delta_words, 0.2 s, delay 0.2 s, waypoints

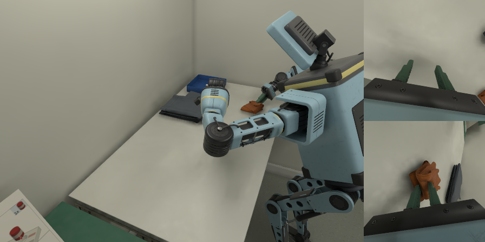R 471 800 1416, -69 58 -42, -51 -81 -29, 20. L 139 692 1007, -1 100 0, 26 0 96, 56. Base. Camera 839, -1 55 84, 100 2 0

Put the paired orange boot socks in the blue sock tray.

R right 9 up 6 away 7 tipaway 0 open 4 L right 1 cw 1 tipleft 1 B500500500
